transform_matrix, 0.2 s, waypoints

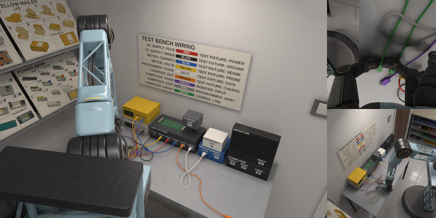R 582 152 4, 11 -2 -99, 97 -22 11, 4, tips 0 -17 156, 30 122 159, 0 10 159, -30 123 159. Base. Camera -403 -237 975, 85 12 -52, 15 -99 2
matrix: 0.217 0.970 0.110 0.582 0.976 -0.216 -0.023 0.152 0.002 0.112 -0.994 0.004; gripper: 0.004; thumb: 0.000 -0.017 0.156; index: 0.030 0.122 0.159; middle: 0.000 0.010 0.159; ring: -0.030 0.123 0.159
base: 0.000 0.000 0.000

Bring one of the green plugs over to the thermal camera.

matrix: 0.217 0.969 0.114 0.583 0.976 -0.216 -0.024 0.152 0.002 0.117 -0.993 0.002; gripper: 0.000; thumb: 0.000 -0.014 0.156; index: 0.030 0.114 0.165; middle: 0.000 0.002 0.156; ring: -0.030 0.116 0.165
